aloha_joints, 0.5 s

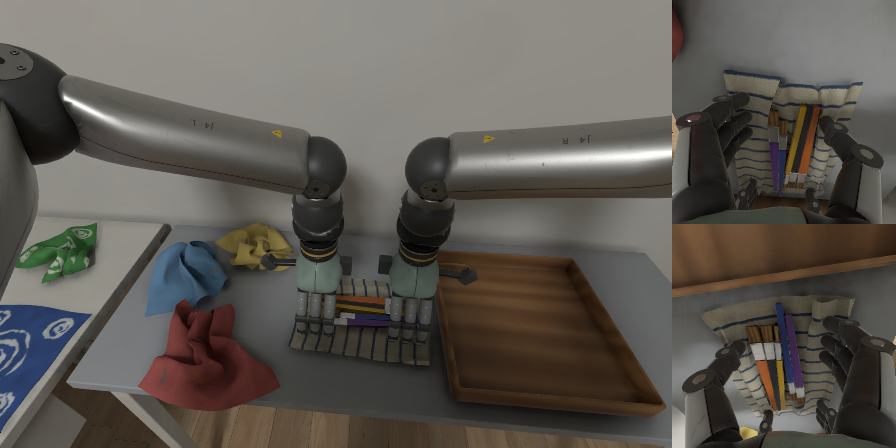R joints 109 21 -114 103 -70 16 -7, 500 -88 33, -4 0 -100, -100 5 4, 89, tips 0 -56 145, 23 51 147, 0 51 147, -23 51 146. L joints 111 17 -117 102 -67 17 -8, 499 68 32, -3 1 -100, 100 -3 -3, 79, tips 0 51 145, 23 -47 147, 0 -45 147, -23 -46 146. Torso joints 616. Base. Camera 140 7 551, 75 7 -66, 9 -100 0
[1.943, 0.298, -2.034, 1.785, -1.171, 0.300, -0.141, 0.62, 0.000, 0.051, 0.145, 0.023, -0.047, 0.147, 0.000, -0.045, 0.147, -0.023, -0.046, 0.146, 1.910, 0.367, -1.990, 1.794, -1.226, 0.281, -0.116, 0.71, 0.000, -0.056, 0.145, 0.023, 0.051, 0.147, 0.000, 0.051, 0.147, -0.023, 0.051, 0.146, 0.616, 0.000, 0.000, 0.000]

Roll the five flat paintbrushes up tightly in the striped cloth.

[1.938, 0.286, -2.039, 1.744, -1.173, 0.321, -0.170, 0.58, 0.000, 0.047, 0.145, 0.023, -0.045, 0.146, 0.000, -0.044, 0.147, -0.023, -0.043, 0.146, 1.905, 0.359, -1.993, 1.758, -1.230, 0.296, -0.124, 0.68, 0.000, -0.053, 0.145, 0.023, 0.050, 0.147, 0.000, 0.051, 0.147, -0.023, 0.051, 0.147, 0.616, 0.000, 0.000, 0.000]
